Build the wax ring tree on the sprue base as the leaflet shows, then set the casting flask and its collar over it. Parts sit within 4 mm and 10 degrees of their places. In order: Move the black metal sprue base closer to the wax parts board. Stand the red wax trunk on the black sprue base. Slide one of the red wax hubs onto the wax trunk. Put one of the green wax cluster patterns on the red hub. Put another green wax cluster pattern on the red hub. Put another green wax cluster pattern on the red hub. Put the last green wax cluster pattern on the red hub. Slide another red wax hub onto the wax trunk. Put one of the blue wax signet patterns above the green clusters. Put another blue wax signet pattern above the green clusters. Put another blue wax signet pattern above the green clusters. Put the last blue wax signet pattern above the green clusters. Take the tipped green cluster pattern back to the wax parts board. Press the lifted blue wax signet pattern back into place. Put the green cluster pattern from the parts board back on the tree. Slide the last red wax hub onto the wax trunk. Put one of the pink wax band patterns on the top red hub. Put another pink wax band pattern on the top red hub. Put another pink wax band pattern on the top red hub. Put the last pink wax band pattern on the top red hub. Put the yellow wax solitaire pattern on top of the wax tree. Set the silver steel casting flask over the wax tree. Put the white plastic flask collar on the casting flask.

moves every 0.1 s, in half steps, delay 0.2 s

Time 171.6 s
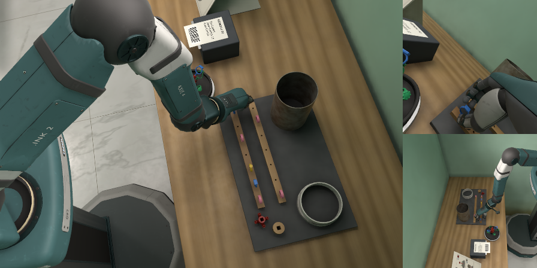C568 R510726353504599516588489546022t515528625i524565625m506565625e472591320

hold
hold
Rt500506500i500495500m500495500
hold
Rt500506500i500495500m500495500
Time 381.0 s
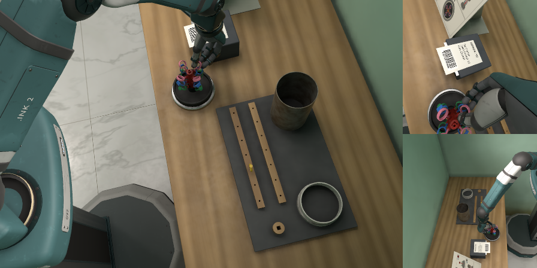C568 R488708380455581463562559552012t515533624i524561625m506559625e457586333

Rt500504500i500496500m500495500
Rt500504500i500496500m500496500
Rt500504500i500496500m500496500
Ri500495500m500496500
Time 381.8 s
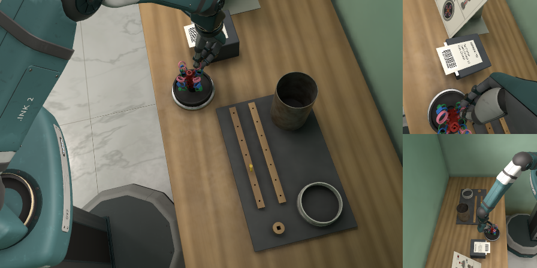C568 R488708380455581463562559552000t515538625i524554625m506552625e457586333

Rt501505499i499496499
Rm500497499
Ri499495499
hold
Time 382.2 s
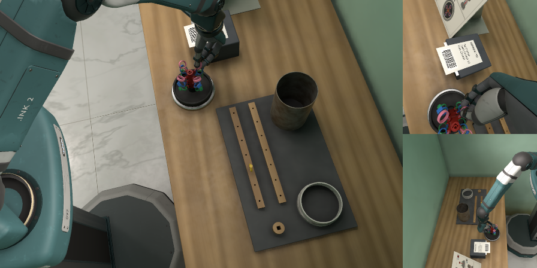C568 R488708380455581463562559552000t515541624i524555625m506552625e457586333

R500502500
R500504500
R500504498
R498504498
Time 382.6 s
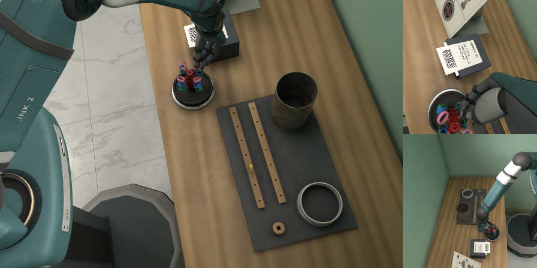C568 R488708380455581463562559552000t515540624i523554626m506551625e457586333

Rm500499500
hold
hold
hold
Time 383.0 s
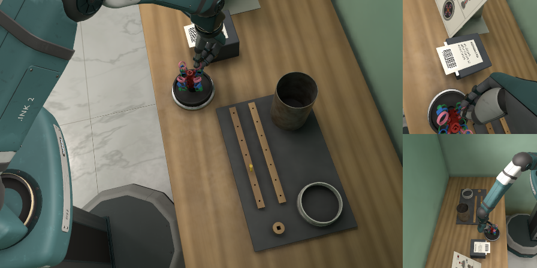C568 R488709380455581463562559552000t515540624i523554626m506551625e457586334

Rt501499500i499500500m500502500
Rt502499500i500501500
R500502498
Rt502499500i499501500m500502501
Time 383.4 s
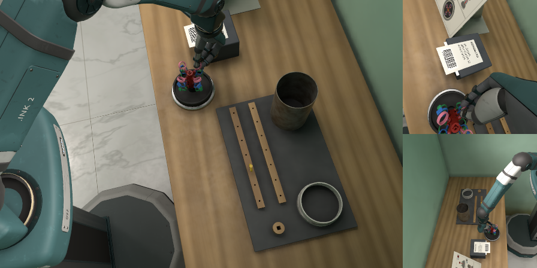C568 R488709380455581463562559552000t516539624i523555626m506552625e457586334

Rt501499499i499499499
Ri499497499
Ri499497499m500502500
Rt500497500
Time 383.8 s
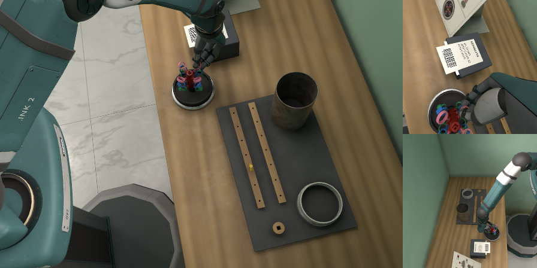C568 R488709380455581463562559552001t517538624i522555625m506554626e457586333

Rt499495501
Rt499495501m499500500
Rt498495501
Rt498495501i499501501
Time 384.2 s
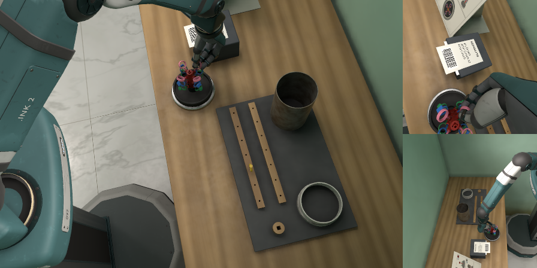C568 R488709380455581463562559552006t516533624i522553625m506555625e457586333

Rt498496500
Rt499497500i500501500
Rt499497500i500502500
hold
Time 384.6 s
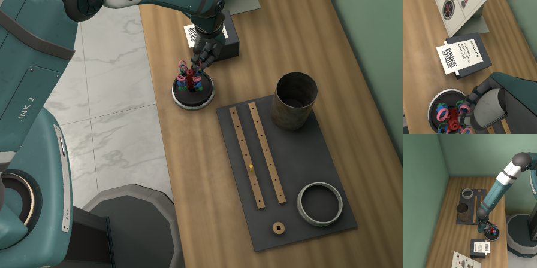C568 R488709380455581463562559552010t515529625i521554626m505555625e457586333

Ri500501500
Ri500499500
hold
hold
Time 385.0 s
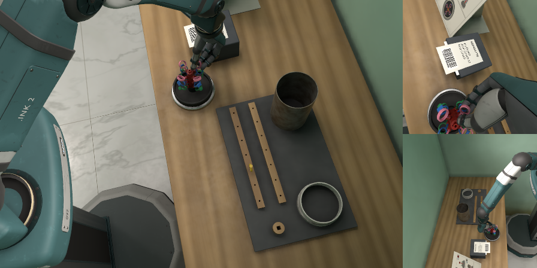C568 R488709380455581463562559552012t514527625i521555625m505555625e457586333

hold
hold
hold
hold
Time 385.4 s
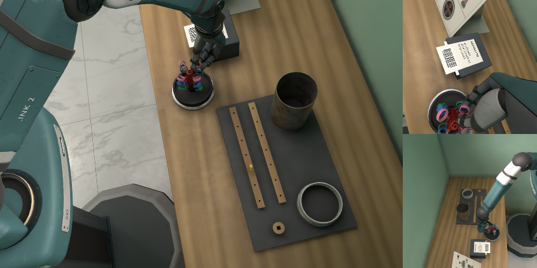C568 R488709380455581463562559552012t514527625i521554625m505555625e457586333

hold
hold
hold
R502498502
hold
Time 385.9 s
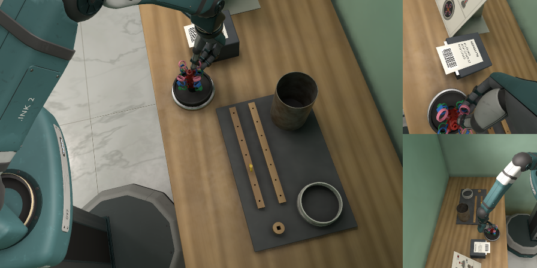C568 R488709380455581463562559552012t514527625i521554625m505555625e457586333

R504496504
R508494505
R508494505
R508494507
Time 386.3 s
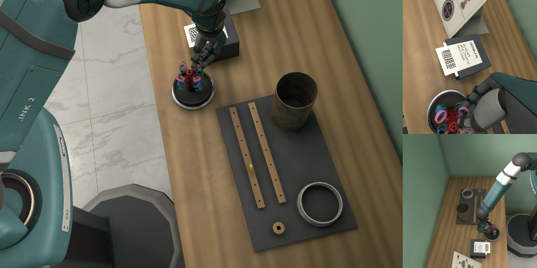C568 R489708381455581462562559552012t514527625i521554625m505555625e457587334

R506496506
R504498504
hold
hold
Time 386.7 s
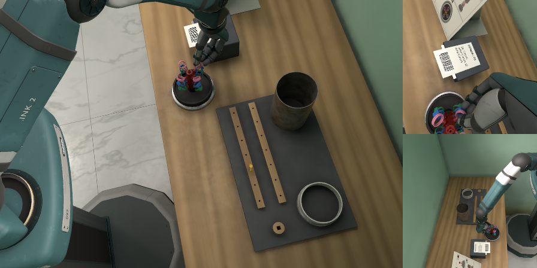C568 R490707382455581463562559552012t514527625i521554625m505555625e457587334

hold
Rt500496500
hold
Rt500496500
Rt499496500
Rt499496500
Rt499496500
